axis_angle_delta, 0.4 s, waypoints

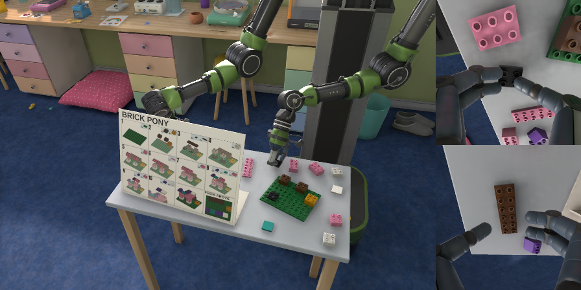R 388 -597 47, 0 0 -100, 99 12 0, 43, tips 0 -30 129, 12 29 131, -12 30 131. L 360 -192 18, 0 0 -100, 96 -26 0, 15, tips 0 16 129, 12 -16 131, -12 -16 131. Base. Camera 1244 -96 848, -72 -26 -65, -30 95 -5

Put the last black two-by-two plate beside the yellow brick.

right position: 0.0 0.0 0.0; thumb: 0.0 0.0 0.0; index: 0.0 0.0 0.0; middle: 0.0 0.0 0.0
left position: 8.9 3.7 5.0; rotation: -0.23 -0.14 -0.96 1.6; gripper: 0.0; thumb: 0.0 -0.6 -0.3; index: 0.0 0.5 -0.2; middle: 0.0 0.5 -0.2
base: 0.0 0.0 0.0
